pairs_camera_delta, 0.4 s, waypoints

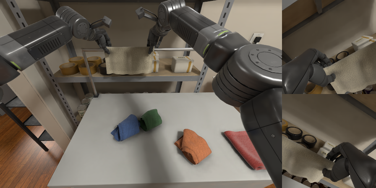R 45 -234 580, -20 62 76, -2 -78 62, 24, tips 15 25 124, 21 64 126, 4 64 125, -12 62 122, -28 68 109. L -168 -232 572, 18 46 87, 1 88 -47, 22, tips 15 -27 124, 21 -64 126, 4 -64 126, -12 -64 122, -27 -65 109. Base. Head 0 27. Camera 1279, 0 -80 -60

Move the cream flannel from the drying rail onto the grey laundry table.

R: position x=+0 y=+0 z=+0 grip=-20 thumb thumb_x=+0 thumb_y=+6 thumb_z=+0 index index_x=+0 index_y=-10 index_z=+0 middle middle_x=+0 middle_y=-8 middle_z=+0 ring ring_x=+0 ring_y=-8 ring_z=-1 little little_x=+0 little_y=-10 little_z=+0 | L: position x=+0 y=+1 z=+0 rotation rx=-0.1 ry=+0.0 rz=+0.0 grip=-18 thumb thumb_x=+0 thumb_y=-6 thumb_z=+0 index index_x=+0 index_y=+6 index_z=-1 middle middle_x=+0 middle_y=+8 middle_z=-1 ring ring_x=+0 ring_y=+9 ring_z=+0 little little_x=+0 little_y=+7 little_z=+0 | base forward=+0 left=+0 turn_left=+0.0 | head pan=+0.0 tilt=+0.1
